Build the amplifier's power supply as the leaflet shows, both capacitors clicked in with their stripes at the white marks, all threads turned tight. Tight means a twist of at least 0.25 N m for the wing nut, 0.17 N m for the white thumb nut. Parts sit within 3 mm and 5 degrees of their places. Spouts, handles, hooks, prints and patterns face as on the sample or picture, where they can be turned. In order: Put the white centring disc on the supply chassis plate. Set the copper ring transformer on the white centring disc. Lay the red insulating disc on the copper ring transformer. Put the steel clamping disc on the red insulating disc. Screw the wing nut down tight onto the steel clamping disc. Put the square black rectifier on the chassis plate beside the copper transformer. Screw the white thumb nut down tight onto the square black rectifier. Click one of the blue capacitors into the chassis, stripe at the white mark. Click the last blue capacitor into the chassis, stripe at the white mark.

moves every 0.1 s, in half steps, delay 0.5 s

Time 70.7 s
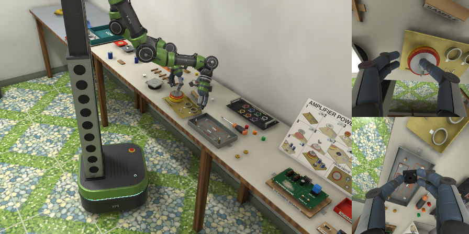C535 R539739620500600500539500592024t500479645i512520646m488520646e462664627 L504751689500600499560500420040t500527645i512470646m488470646e414670728

L450500528500486500500
L465500542500486500500t500498499
L487502549500486500500t500496499
L508502549500486500500t500494499
L527502540501484502500t500493499
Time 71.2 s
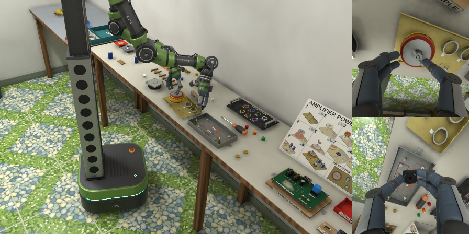C535 R539740620500600500539500592024t500479645i512520646m488520646e462664627 L499751681500600500567500426048t500535646i512470646m488470646e411671728

L541500525501484502500t500494500
L548498503502484499500
L545500482502486499500
L534500463500486500500
L518500450500486500500t500504501
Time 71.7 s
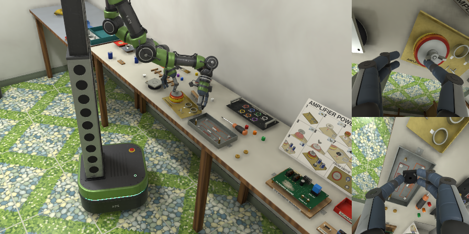C535 R538739620500600500539500592024t500479645i512520646m488520646e462664627 L494752687500600499574499433049t500536645i512470646m488470646e404671731

L497498447500486500500t500505501
L481498450500488500500t500506501
L477498467t500505500
L481500482t500504500
L489500494498498501500
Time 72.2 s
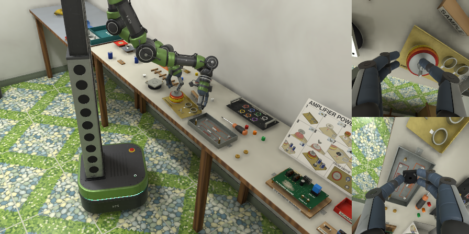C535 R539739620500600500539500592024t500479645i512520646m488520646e462664627 L502752688500600500580500441040t500527645i512470646m488470646e410671728

hold
Lt500499500
Lt500498500
hold
Lt500497500
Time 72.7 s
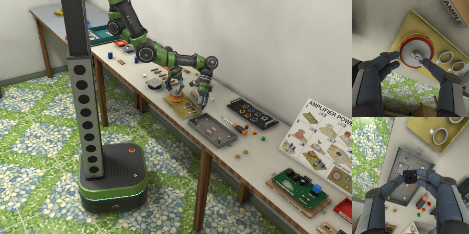C535 R539740620500600500539500592024t500479645i512520646m488520646e462664627 L501752680500600500585500447048t500534646i512470646m488470646e412671727

L500500500502504499500t500500499i500504501m500504501
L510504499500508497500t500500499i500504500m500504500
L518506500500514497500i500505500m500505500
L524508500500518497500t500497500i500502499m500502499
L521506500502516499500t500490499i500506499m500506499
Lt500498500i500503500m500503500
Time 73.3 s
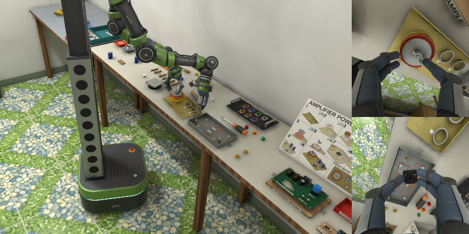C535 R539740620500600500539500592024t500479645i512520646m488520646e462664627 L500752680499600499585500447048t500535646i512470646m488470646e412671727

L506500500t500496501i500504501m500504501
Lt500497501i500503501m500504501
Li500504500m500505500
Lt500495500i500505500m500506500
Lt500495500i500501500m500506500
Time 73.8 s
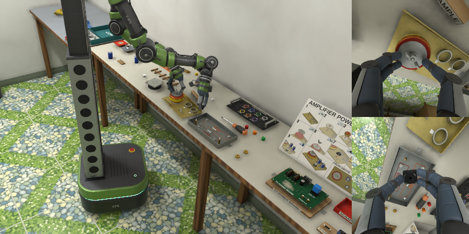C535 R538740620500600500539500592024t500479645i512520646m488520646e462664627 L504753680501600500580499440039t500531645i512475646m488475646e415670726

Lt500495500m500505500
Lt500495500m500506500
Lt500495500m500506500
Lt500495500m500506500
Lt500495500m500506500
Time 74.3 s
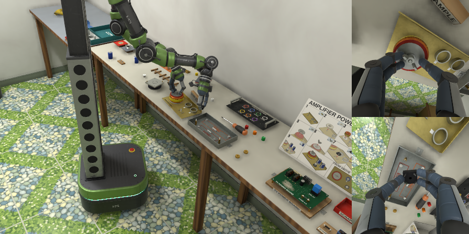C535 R538739620500600500539500592024t500479645i512520646m488520646e462664627 L505753680501600500579500439028t500526646i512480647m488482647e416670725

Lt500495500m500500499
Lt500496499i500505499m500505498
Lt500487494i500513496m500512494
Lt500479489i500519493m500519491
L497500503500518500500t500482491i500517494m500517492
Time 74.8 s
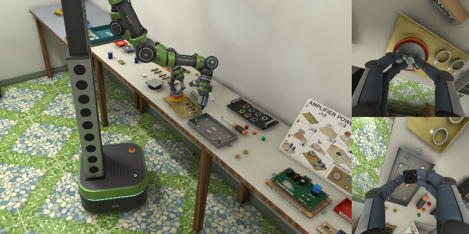C535 R539740620500600500539500592024t500479645i512520646m488520646e462664627 L505753680501600500579500439016t500518645i512479647m488489647e416670725

L498500504501550502500t500481490i500518493m500518491
L498498507500582500500t500478488i500515493m500514492
L498498504500604500500i500516493m500510495
L498498504499614498500t500478488i500517493
L497498503499618498500m500508497
L497498503497620500500
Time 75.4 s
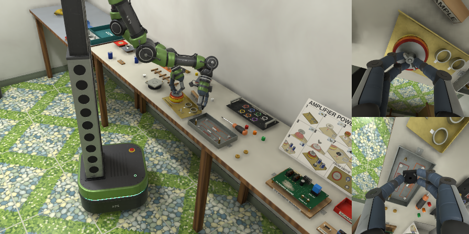C535 R539740620500600500539500592024t500479645i512520646m488520646e462664627 L504753679500600500578500438005t500513644i512485645m488496645e416670725

L497498503497622500500
L497498503497624500500i500519492
L497498505498630501500
L497498505498630501500
L498498504500624503500
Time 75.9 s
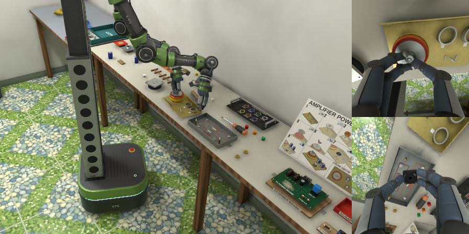C535 R539739620500600500539500592024t500479645i512520646m488520646e462664627 L504754680500600502525502403002t500511643i512484645m488500643e423669724

L500498503498608504500t500480489i500521491
L498498501500584503500
L498498501500558503500
L497498500498536501500
L497498500498522501500
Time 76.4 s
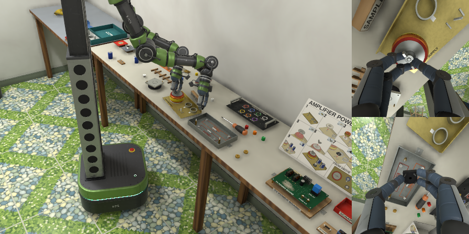C535 R538739620500600500539500592024t500479645i512520646m488520646e462664627 L504754681502600501444502417002t500511643i512483646m488500644e437664720

hold
hold
hold
hold
Lt500488494i500514495m500505498
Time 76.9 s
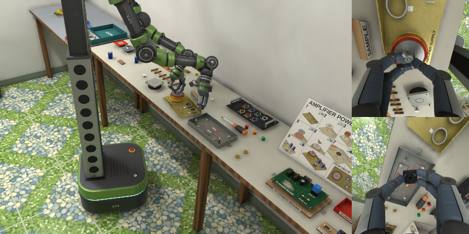C535 R539740620500600500539500592024t500479645i512520646m488520646e461664627 L504754681501600500409501458002t500511643i512483646m488500644e446659715

Lt500498499i500502499m500501499
Lt500501500i500499500m500499500
Lt500502500i500497500m500498500
Lt500503500i500497500m500497500
Lt500507500i500494500m500490500
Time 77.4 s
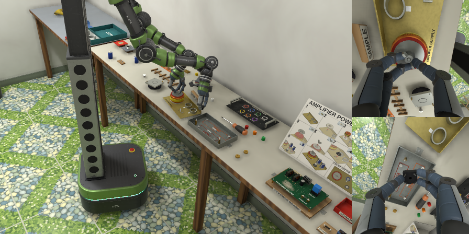C535 R539740620500600500539500592024t500479645i512520646m488520646e461664627 L504754681501600500408501462002t500511643i512483646m488500644e447659715

Lt500513501i500490500m500478501
Lt500509502i500493501m500482502
Li500498501m500488502
Li500503500m500495501
R494498502500502497500 Li500505500
R490498506499504490500 L497496500
